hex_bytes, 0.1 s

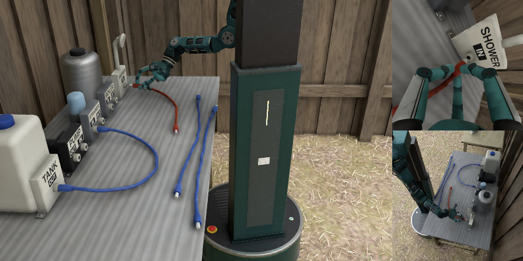R -271 640 1569, -83 56 7, -21 -41 89, 15, tips 0 -16 151, 13 7 151, -15 8 151. Base. Camera 686, -1 49 87, 100 3 0

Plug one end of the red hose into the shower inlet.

81781882F80F7FB7F5FFF8008008008008008007FA80080C800800800
